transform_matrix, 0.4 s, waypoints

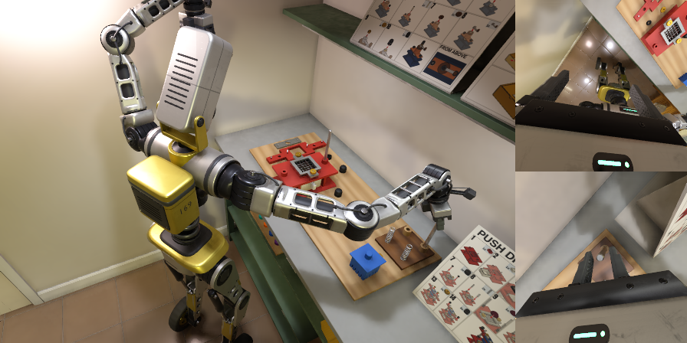R 445 -690 179, 19 -32 -93, -87 -49 0, 30. L 343 212 567, 0 0 -100, 0 -100 0, 110. Base. Camera -439 -603 987, 61 44 -66, 59 -81 0
right matrix: 0.457 -0.869 0.188 0.445 -0.807 -0.494 -0.323 -0.690 0.374 -0.005 -0.928 0.179; gripper: 0.030
left matrix: 1.000 0.001 -0.001 0.343 0.001 -1.000 0.000 0.212 -0.001 0.000 -1.000 0.567; gripper: 0.110
base: 0.000 0.000 0.000

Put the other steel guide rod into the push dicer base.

right matrix: 0.457 -0.869 0.189 0.445 -0.808 -0.494 -0.322 -0.690 0.373 -0.005 -0.928 0.178; gripper: 0.000
